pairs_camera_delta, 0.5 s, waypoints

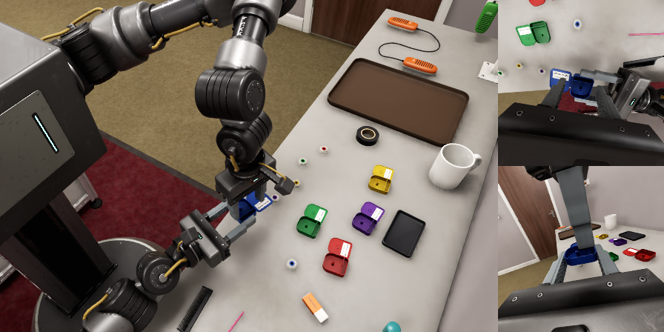R -17 98 818, 77 -51 39, 64 59 -48, 52. L -3 78 784, 2 63 78, -77 51 -39, 56. Camera 820, -1 -63 -78

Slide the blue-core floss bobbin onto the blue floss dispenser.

R: position x=+0 y=+1 z=+0 rotation rx=-0.5 ry=-0.1 rz=+0.2 grip=-6 | L: position x=+88 y=+62 z=-11 rotation rx=+0.1 ry=+0.0 rz=+0.0
